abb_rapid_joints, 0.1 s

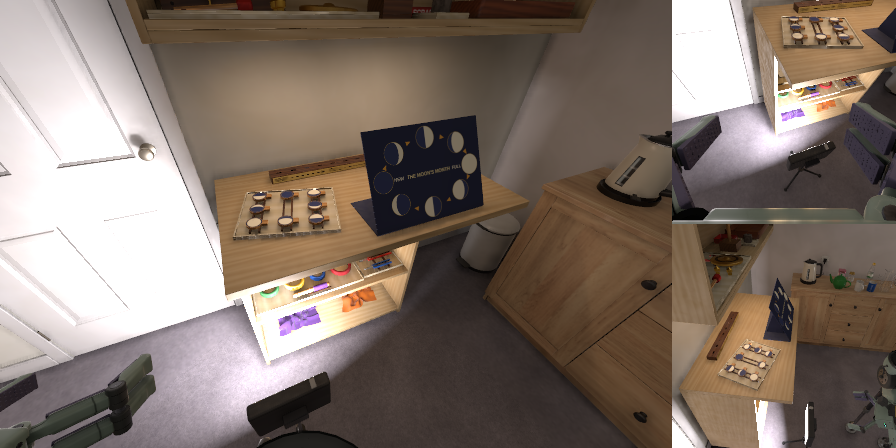R joints -106 47 15 143 -110 -109 172, 429 217 190, 82 -20 -54, -21 -98 4, 120. Torso joints 601. Base. Camera 239 -22 512, 75 -21 -63, -26 -96 0
MoveAbsJ [-105.9,47.0,15.4,142.8,-110.0,-109.1,172.5], vmax, fine, tool0;
g_MoveTo 119.9;
Set_torso [600.5];
Set_base [0.0,0.0,0.0];

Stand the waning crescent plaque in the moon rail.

MoveAbsJ [-105.8,47.1,15.4,142.9,-109.9,-109.1,172.3], vmax, fine, tool0;
g_MoveTo 120.0;
Set_base [5.2,-16.1,1.4];
